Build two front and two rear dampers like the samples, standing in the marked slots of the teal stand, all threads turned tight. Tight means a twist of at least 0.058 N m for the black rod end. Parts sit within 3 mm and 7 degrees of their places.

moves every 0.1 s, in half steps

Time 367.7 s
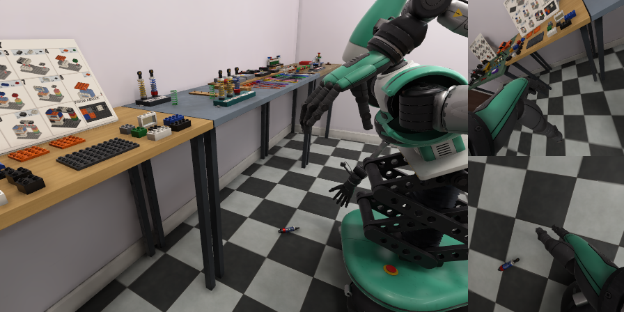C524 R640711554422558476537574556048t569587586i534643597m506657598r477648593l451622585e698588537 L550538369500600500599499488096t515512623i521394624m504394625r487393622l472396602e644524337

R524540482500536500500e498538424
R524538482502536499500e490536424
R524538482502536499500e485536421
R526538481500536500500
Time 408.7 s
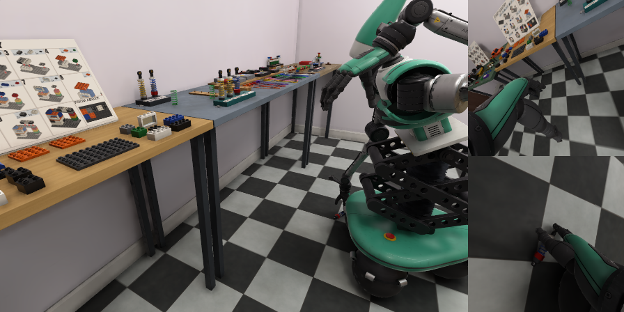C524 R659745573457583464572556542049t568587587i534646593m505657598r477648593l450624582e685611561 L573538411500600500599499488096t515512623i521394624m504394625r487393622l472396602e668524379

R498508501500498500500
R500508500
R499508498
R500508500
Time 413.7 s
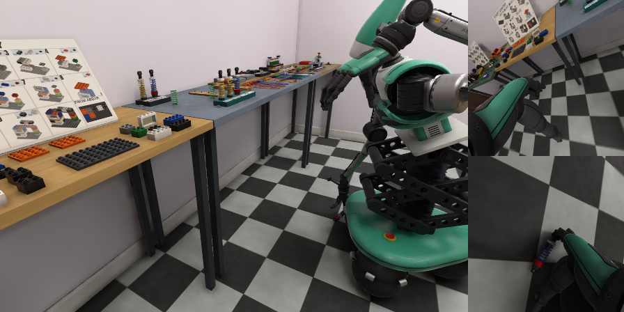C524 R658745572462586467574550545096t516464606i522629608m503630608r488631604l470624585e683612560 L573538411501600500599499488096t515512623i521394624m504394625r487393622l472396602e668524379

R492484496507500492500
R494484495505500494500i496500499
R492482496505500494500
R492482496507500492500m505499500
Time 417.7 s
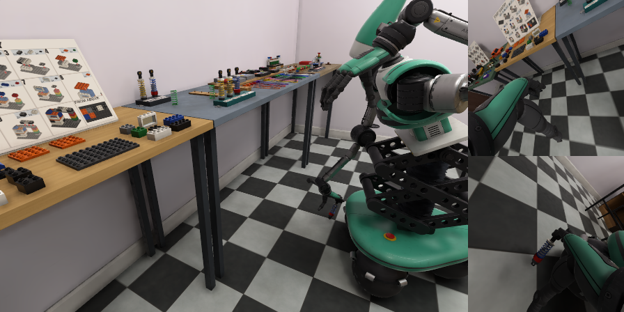C524 R639731566500600494585503553096t516464606i521630607m504630608r488631604l469624585e662612550 L573538411500600500599499488096t515512623i521394624m504394625r487393622l472396602e668524379

R497482500502500499500i491502497
R500478500m507498501
R500476500
R501476502m508498500
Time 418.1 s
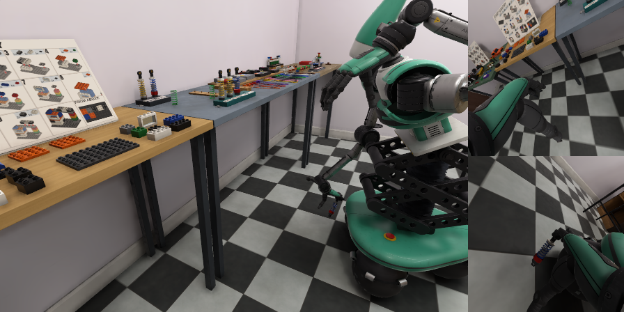C524 R638727565501600495585501553096t516464606i521630607m504631608r488631604l469624585e668613550 L573538411501600500599499488096t515512623i521394624m504394625r487393622l472396602e668524379

R500476500
R500478500m508497501e525500506
R500478500
R501476502i491501498
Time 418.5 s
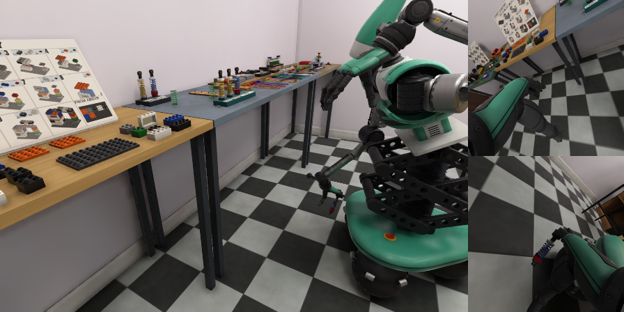C524 R638722566501600495585501553096t516464606i521630607m504631608r488631604l469624585e674613551 L573538411501600500599499488096t515512623i521394624m504394625r487393622l472396602e668524379

R500480500
R501488502
R500494500
Rm508496502
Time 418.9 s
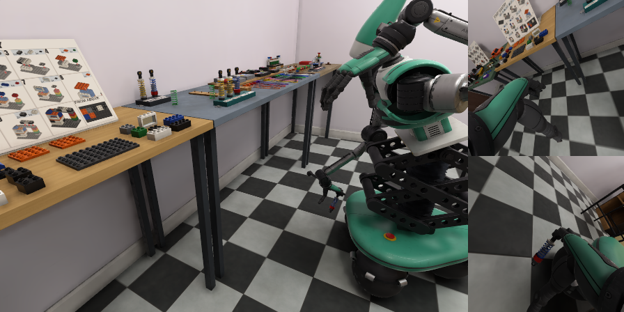C524 R638719566501600495585502553096t516464606i521630607m504631608r488631604l469624585e677613550 L573538411501600500599499488096t515512623i521394624m504394625r487393622l472396602e668524379

hold
Ri491501498
Ri491501498
hold
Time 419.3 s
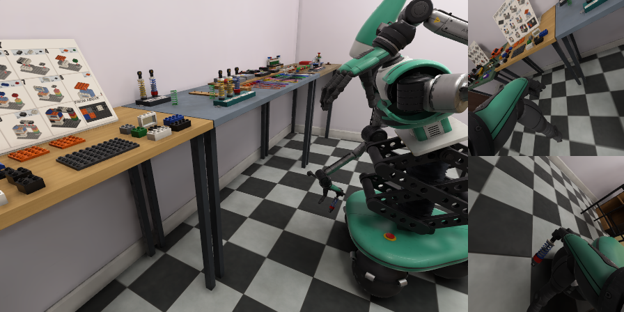C524 R638719566501600495585502553096t516464606i521630607m504630608r488631604l469624585e677613550 L573538411501600500599499488096t515512623i521394624m504394625r487393622l472396602e668524379

R498494501 L502494499
R496488501e498490501 L502488499e504488499
R497482502e493478500 L503482500e506476498
R496476501501500502500e490468500 L503476500501500502500e508468494
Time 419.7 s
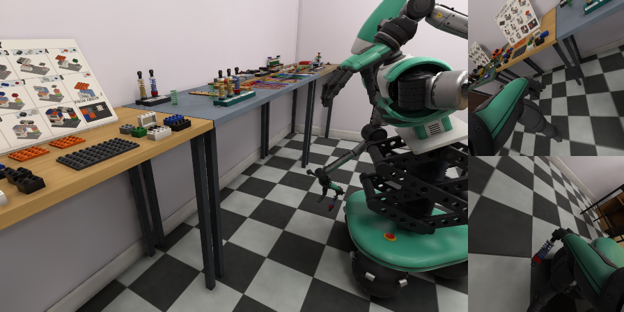C524 R638717566501600495585502553096t516464606i521629607m504630608r488631604l469624585e676611551 L573535411500600500599500488096t515512623i521394624m504394625r487393622l472396602e669522378

R500472500m509497501e490464497 L503472500e507462492
R500468500e489458498 L502468499e506456491
R500464500e486452498 L502466499e506450491
R498460501e483446498 L500462500e504446489
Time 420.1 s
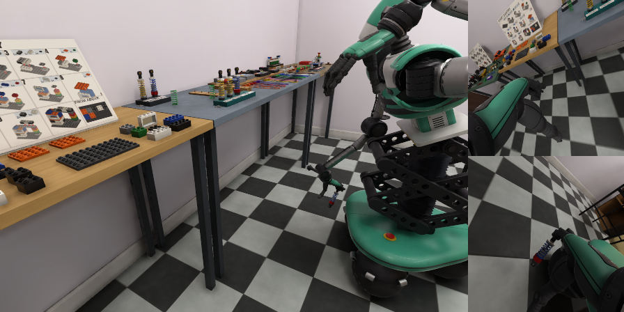C524 R637711566500600496585502553096t516464606i521629607m504630608r488631604l469624585e674603550 L574528410500600500599500488096t515512623i521394624m504394625r487393622l472396602e670513377

R500456500i490502498e482442496 L500458500e504442489
R502456499e482440496 L500456500498500501500e504440489
R502456499e482440496 L500456500e504440489
R502456499e482440496 L500458500e503442490
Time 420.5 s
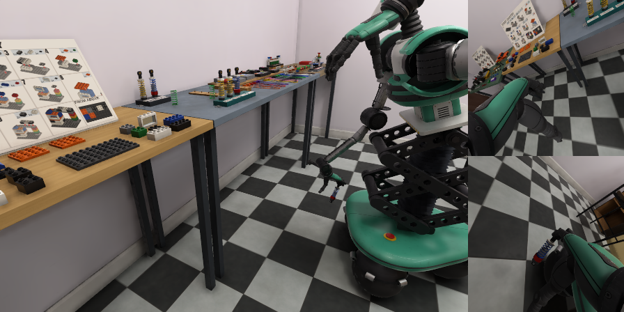C524 R637700566500600496585502553096t516464606i521630607m504630608r488631604l469624585e671590550 L574518410499600500599501488096t515512623i521394624m504394625r487393622l472396602e670500374

R500456500e482440496 L500458500e502442489
R502458499m509498501e476438495 L500460500e502444489
R503460498i490501497e466434498 L500462500e502444489
R503464498e439422499 L498464501e502442489
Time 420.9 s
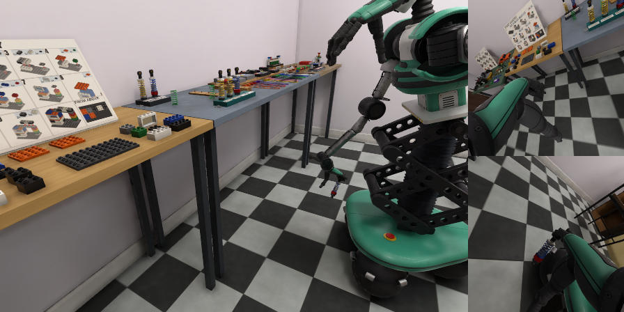C524 R637692566500600496585502553096t516464606i521630607m504631608r488631604l469624585e666577549 L574510411500600500599500488096t515512623i521394624m504394625r487393622l472396602e671489372

R504466499m509497501e429420496 L498470501e501448492
R501466502e442432493 L500476500e501458494
R497468502500500500500e472456496 L500480500e499468496
R491474504e490472500 L498482501499500498500e499474498
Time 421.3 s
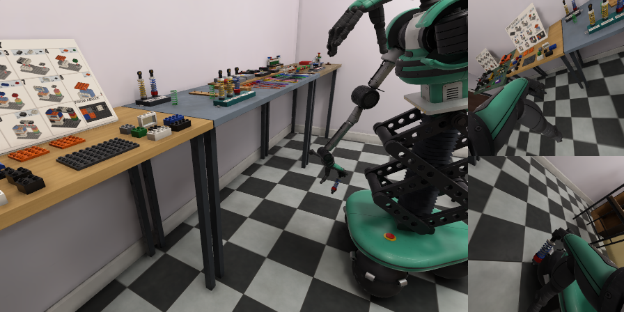C524 R637685566500600496585503553096t516464606i521630607m504631608r488631604l469624585e655563548 L573505411500600500599500488096t515512623i521394624m504394625r487393622l472396602e671479371

R492482503e497484500 L498488501e497480500
R496492501500500500500e500494500 Le500490500
Re500498500
hold
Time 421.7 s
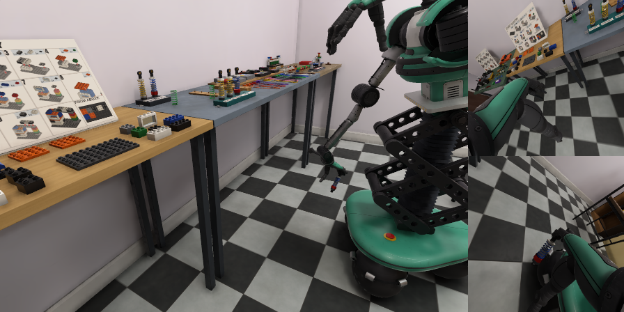C524 R636684566500600496585503553096t516464606i521630607m504631608r488631604l469624585e655562548 L573504411501600499599499488096t515512623i521394624m504394625r487393622l472396602e671476371

hold
hold
hold
R500492510503496498500m509496502e543520507
R503482523508490497500e570530512
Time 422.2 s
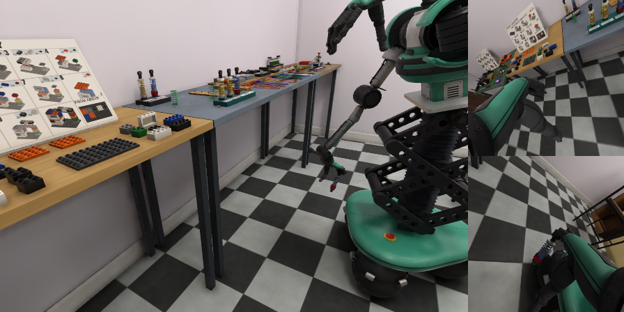C524 R636683568501600497584501554096t516464606i521630607m504630608r488631604l469624585e658563549 L573504411501600500599499488096t515512623i521394624m504394625r487393622l472396602e671477371

R511472542512484493500m509496501
R510462553517478492500
R513460558518476491500
R513458558518476491500m510497501 L500500500
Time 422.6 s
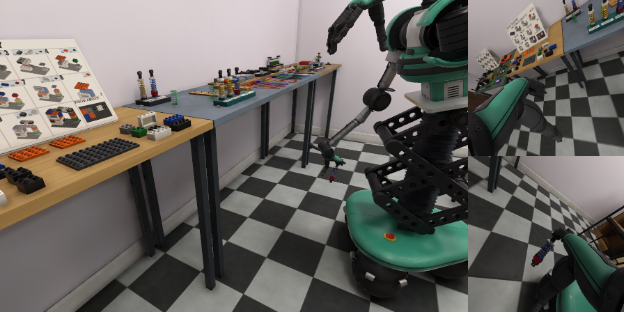C524 R639675579506599509574489566096t516464606i521629607m504630608r488631604l469624585e672568553 L573504411500600500599499488096t515512623i521394624m504394625r487393622l472396602e671476371

R511456557518476491500
R507454555518474491500
R504454552518476491500
R502454549520476490500i489502497
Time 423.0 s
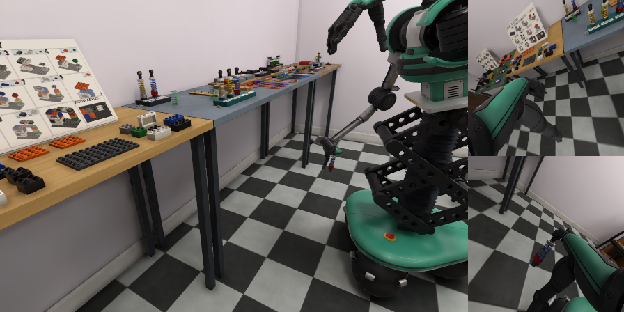C524 R641666590510597523560476576096t516464606i521629607m504630608r488631604l469624585e682568559 L573504411500600500599499488096t515512623i521394624m504394625r487393622l472396602e671476371

R500452550520476490500
R500452550518476491500
R498450547518476491500m510498501
R495450544518476491500
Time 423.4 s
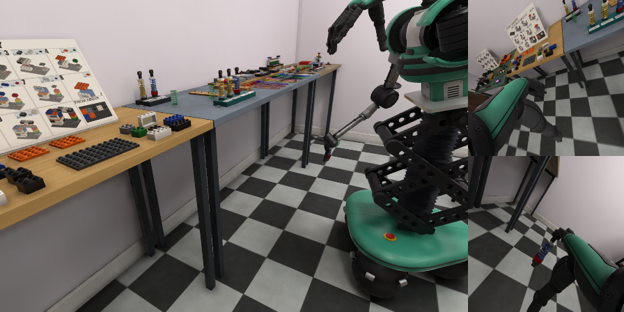C524 R641655601511592538544461581096t516464606i521630607m504630608r488631604l469624585e688567565 L573504411500600500599500488096t515512623i521394624m504394625r487393622l472396602e671476371

R492448539520474490500
R491448537519476488500
R492448536517476490500
R491448537518476491500
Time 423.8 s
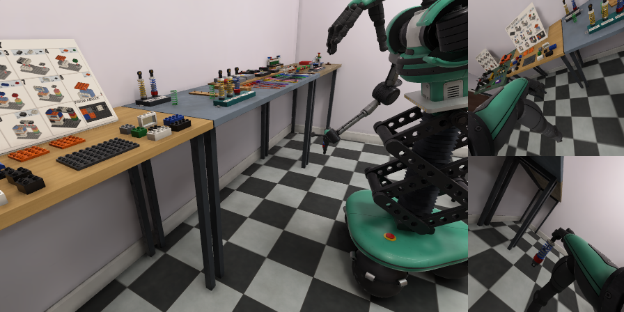C524 R639644609510585551525448582096t516464606i521630607m504631608r488631604l469624585e693565572 L573504411500600500599499488096t515512623i521394624m504394625r487393622l472396602e671476371

R487452532514472495500
R484456525508470497500e526474548
R483460520504470499500
R480460517503468500500
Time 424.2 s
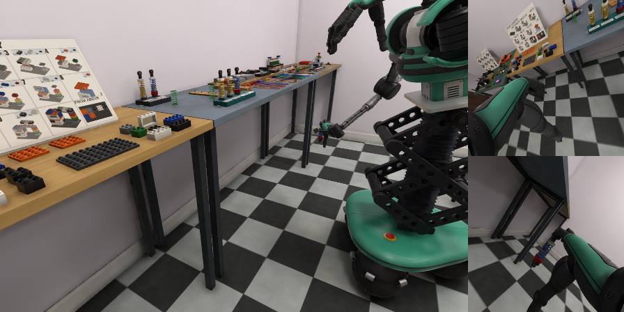C524 R635635615500582557506443582096t516464606i521630607m504631608r488631604l469624585e699560581 L573504411500600500599500488096t515512623i521394624m504394625r487393622l472396602e671476371

R481462514500468500500m510497502
R481460512500468500500
R482460509501468502500
R484460502501468502500
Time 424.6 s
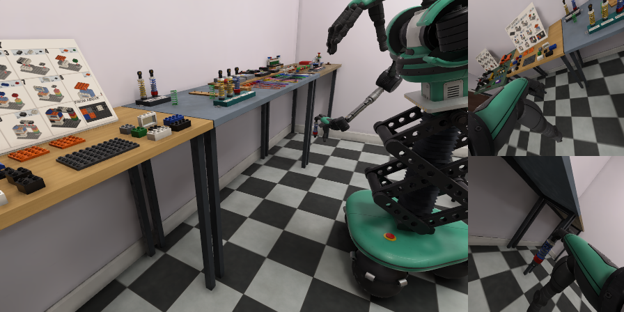C524 R631627617487582555487443581096t516464606i521630607m504631609r488631604l469624585e705553590 L573504411500600500599500488096t515512623i521394624m504394625r487393622l472396602e671476371

R484460499500468500500m510497501
R486462498500468500500
R488462494500468500500
R490460487500468500500
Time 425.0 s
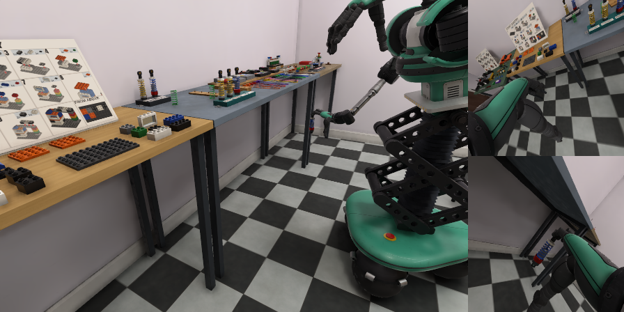C524 R627619615475583550468444576096t516464606i521629607m504630608r488631604l469624585e709543598 L573504411500600500599500488096t515512623i521394624m504394625r487393622l472396602e671476371

R491460484501468502500i488502497
R491460482501468502500m510497500
R487460480500468500500
R481458479500468500500
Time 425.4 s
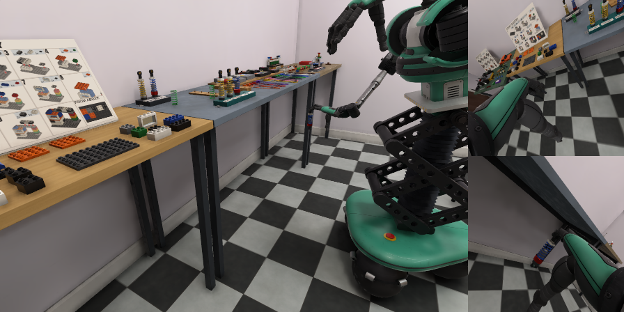C524 R625612612465582544453444568096t516464606i521630607m504630608r488631604l469624585e712533605 L573504411500600500599500488096t515512623i521394624m504394625r487393622l472396602e671476371

R475454477500468500500
R468452474500468500500
R464450472501468502500m510497501
R463450471501468502500
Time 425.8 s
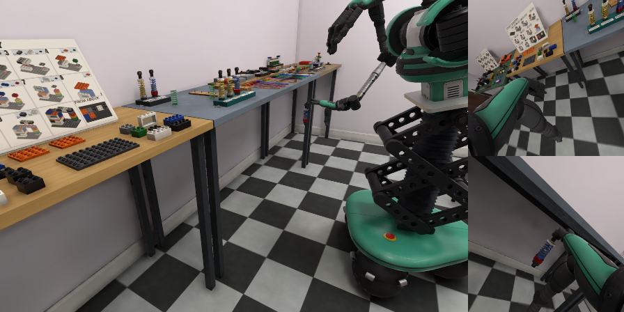C524 R617601605454582534437443553096t516464606i521630607m504630608r488631604l469624585e711523610 L573504411500600499599500488096t515512623i521394624m504394625r487393622l472396602e671476371

R466450468500466500500
R470450467500466500500
R475450467498468501500i489502497
R475452464498468501500
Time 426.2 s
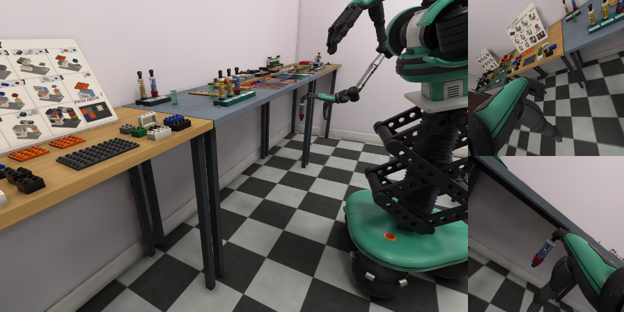C524 R611591598448583522426444537096t516464606i521630607m504630608r488631604l469624585e709512614 L573504411500600499599500488096t515512623i521394624m504394625r487393622l472396602e671476371

R477450463500468500500
R479450463500468500500
R485450464500468500500
R489452463500468500500
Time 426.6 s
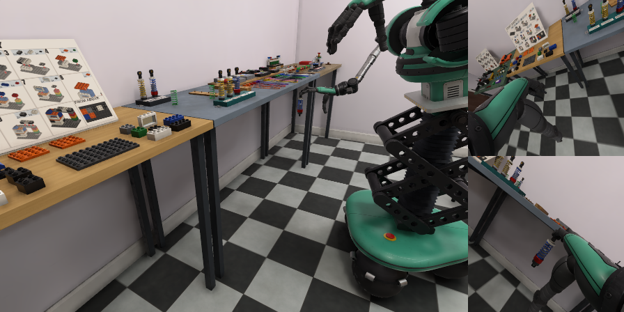C524 R607581589445583509419444519096t516464606i521630607m504630608r488631604l469624585e707501616 L573504411500600499599500488096t515512623i521394624m504394625r487393622l472396602e671476371

R493450460498468501500i489501497m510498502
R491448462498468501500
R486440468501472502500
R481430474500476500500e498442491
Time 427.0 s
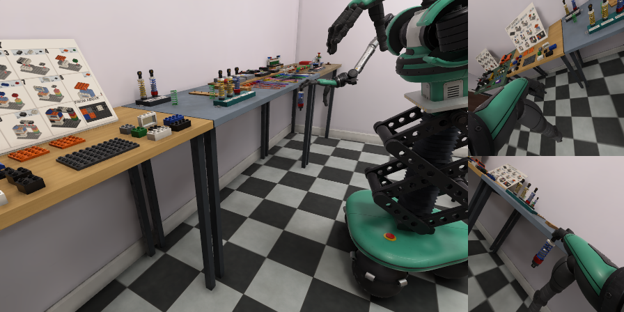C524 R605569582444583498417444501096t516464606i521629607m504630609r488631604l469624585e705488616 L573504411500600499599500488096t515512623i521394624m504394625r487393622l472396602e671476371

R472416483498482501500e503436488
R468406491498488501500
R466400491500490500500
R464398492500490500500m510497501
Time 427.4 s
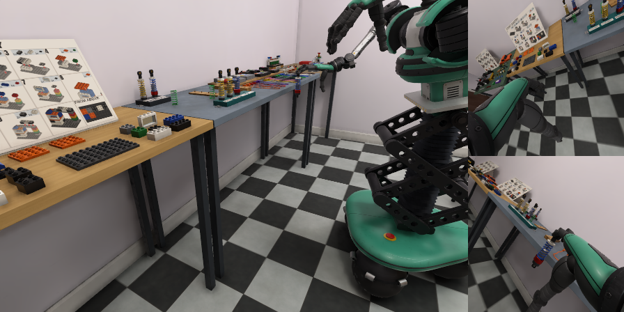C524 R598550579445583492417444493096t516464606i521629607m504630609r488631604l469624585e705474613 L573504411500600500599500488096t515512623i521394624m504394625r487393622l472396602e671477371

R464400492498490501500i489502496m511497500e509448478
R464402492500490503500e507454480
R457410490
R449424486i488503497
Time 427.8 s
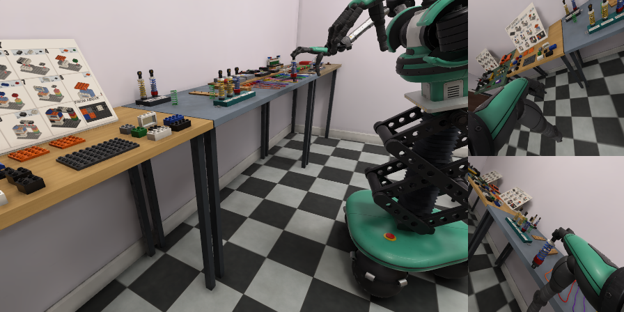C524 R589530578445583489418444489096t516464606i521629606m504630608r488631604l469624585e706463608 L573504411500600499599500488096t515512623i521394624m504394625r487393622l472396602e671476371

R433456481498504501500
R416484476498512501500
R404500470501516502500e374466480
R401502465501518502500e376484479
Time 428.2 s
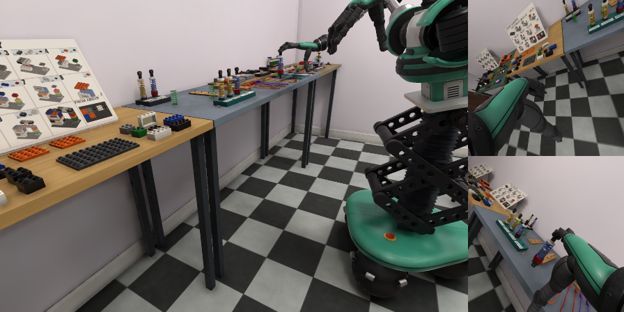C524 R574527573445583492417444495096t516464606i521630607m504631608r488631604l469624585e686454604 L573504411500600499599500488096t515512623i521394624m504394625r487393622l472396602e671477371

R404502460500520503500e382498477
R408502452500522503500e387506470
R412502446500522503500e392516467
R414502442501522502500e398526465
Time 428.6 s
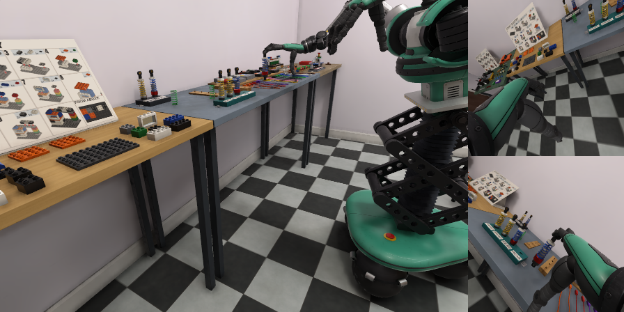C524 R552528562444583501418444508096t516464606i521630607m504631608r488631604l469624585e662454598 L573504411500600499599500488096t515512623i521394624m504394625r487393622l472396602e671477371

R418500434501522502500e404554480
R424504430501522502500i489501497e410598500
R441504445500520503500m511497502e427614510
R461504465501514502500e450610510
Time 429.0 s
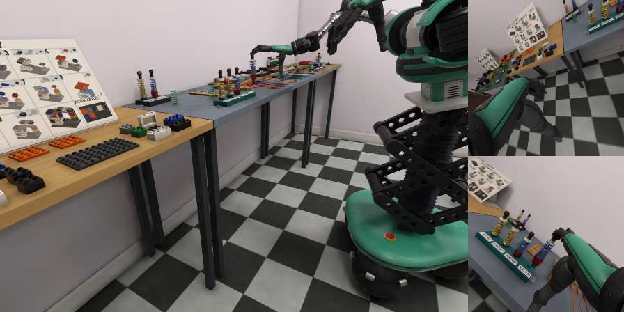C524 R538528550445583508419444519096t516464606i521630607m504630608r488631604l469624585e643470596 L573504411500600499599499488096t515512623i521394624m504394625r487393622l472396602e671477371

R479500486501508502500e476570508
Re491536504
hold
R503500500
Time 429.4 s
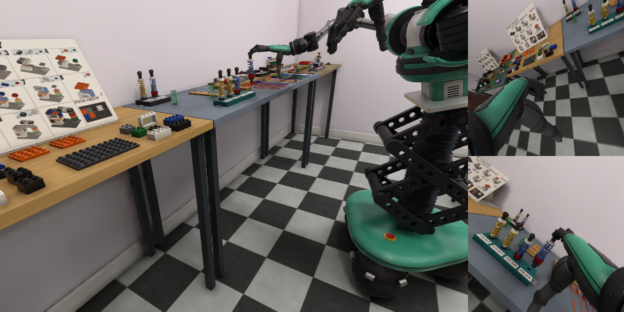C524 R536528548445583510420444521096t516464606i521629607m504630608r488631604l469624585e640479597 L573504411500600499599500488096t515512623i521394624m504394625r487393622l472396602e671476371

hold
Ri488502497m511497501
hold
hold
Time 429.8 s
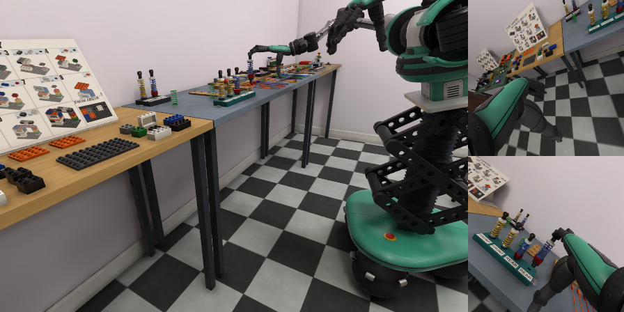C524 R536529548445583510420444521096t516464606i521630607m504630608r488631604l469624585e640480597 L573504411500600500599500488096t515512623i521394624m504394625r487393622l472396602e671476371

hold
Rm511497500
hold
hold
R502498503 B501501500
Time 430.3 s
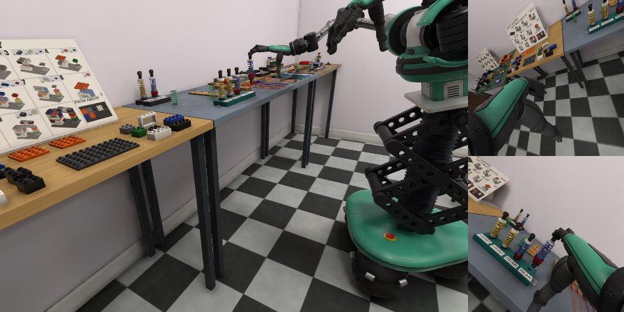C524 R536529548445583510420444521096t516464606i521630607m504630608r488631604l469624585e640480597 L573504411500600500599500488096t515512623i521394624m504394625r487393622l472396602e671476371

R505498504m511498501 B501502500
R506498505 B502503500
R509500506 B503504500
R512498509 B504506500
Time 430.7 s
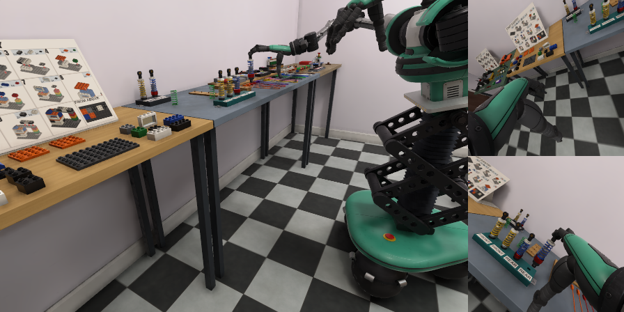C524 R536528548444583510420444521096t516464606i521630607m504631608r488631604l469624585e640479597 L572504410500600500599500488096t515512623i521394624m504394625r487393622l472396602e670476370

R513500510 B505507500
R513498510 B505508500
R516498511 B506509500
R518498514 B507510500
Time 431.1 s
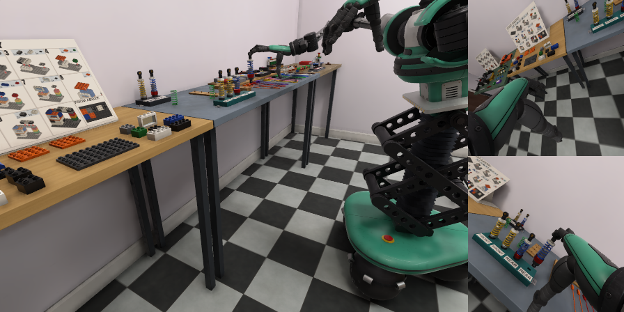C524 R536529548444583510420444521096t516464606i521630607m504631608r488631604l469624585e640479597 L569504407500600500599500488096t515512623i521394624m504394625r487393622l472396602e667476367

R521498514m511497501 B507510500
R520500520 B507511500
R523500520 B508512500
R524498519 B509513500
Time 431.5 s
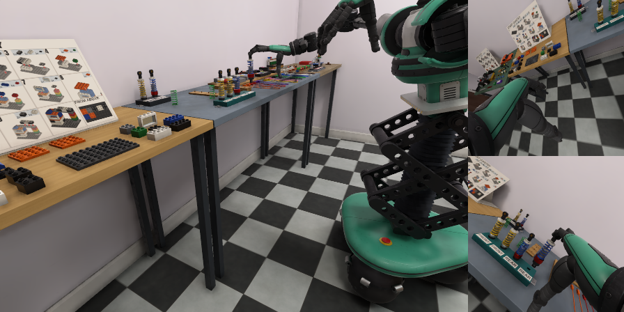C524 R536528548444582510420444521096t516464606i521630607m504631608r488631604l469624585e640479597 L565504404500600499599500488096t515512623i521394624m504394625r487393622l472396602e662476364

R523500517 B509513500
R524500519 B510514500
R527498522 B510514500
R529498521 B510514500
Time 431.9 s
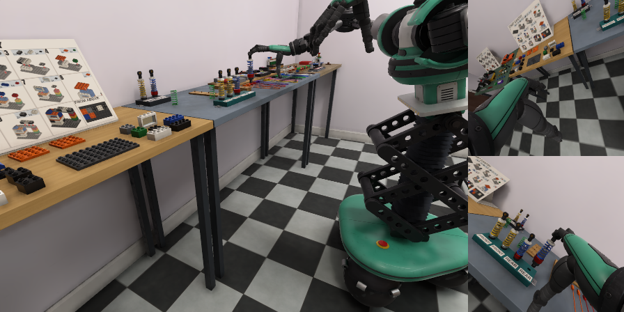C524 R535528548444582510420444521096t516464606i521630607m504631608r488631604l469624585e641480596 L559504400500600500599500488096t515512623i521394624m504394625r487393622l472396602e656476360

R529500521 B509514500
R527500522 B510514500
R526500521 B510514500
R526498521 B510514500
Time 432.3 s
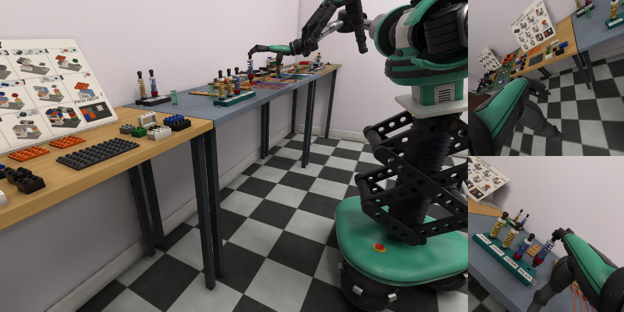C524 R535528548444582510420443521096t516464606i521630607m504630608r488631604l469624585e642481596 L553504395500600500599500488096t515512623i521394624m504394625r487393622l472396602e651476355

R526500521 B509514500
R526498521 B509514500
R524498519 B509513500
R523498517 B509512500
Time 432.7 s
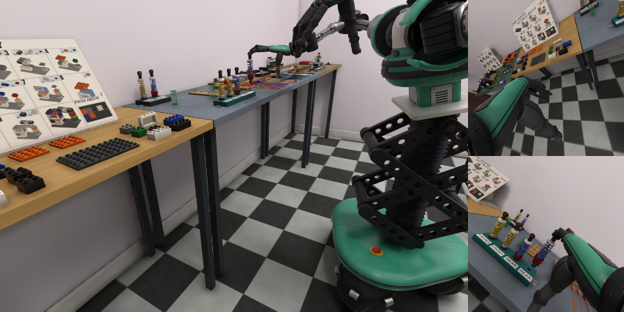C524 R535528548444583510420444521096t516464606i521630607m504631608r488631604l469624585e643482594 L548504391500600500599500488096t515512623i521394624m504394625r487393622l472396602e645476351

R522500519 B508512500
R520500517 B507511500
R521498514 B507510500
R520498513 B506509500
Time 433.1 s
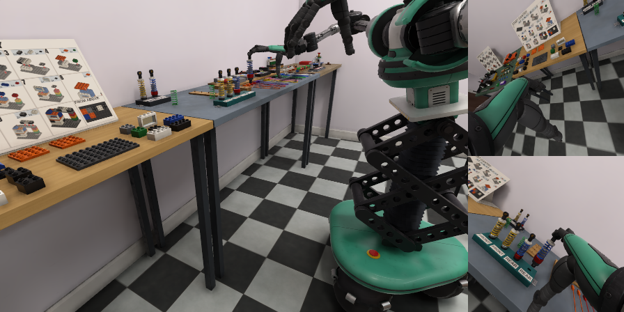C524 R535528548444583510420444521096t516464606i521630607m504630608r488631604l469624585e645484593 L543504387500600500599500488096t515512623i521394624m504394625r487393622l472396602e641476347

R515500514 B506509500
R513500510 B505507500
R512498509 B504506500
R509500508 B503505500
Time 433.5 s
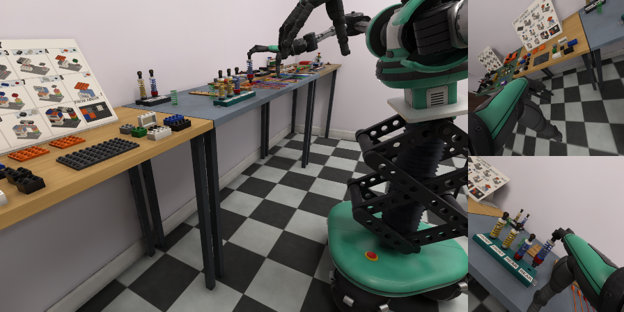C524 R535529548445583510420444521096t516464606i521630607m504630608r488631604l469624585e647485591 L540504385501600500599499488096t515512623i521394624m504394625r487393622l472396602e638476345

R508498507 B503504500
R505498504 B502502500
hold
hold
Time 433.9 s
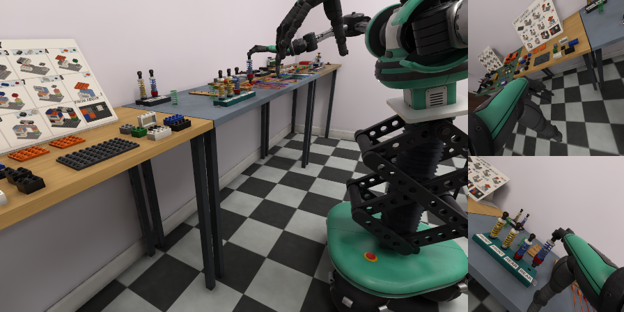C524 R535529548445583510420444521096t516464606i521630607m504631608r488631604l469624585e647486591 L539504384501600500599499488096t515512623i521394624m504394625r487393622l472396602e637476344

R503498500
hold
hold
hold
hold
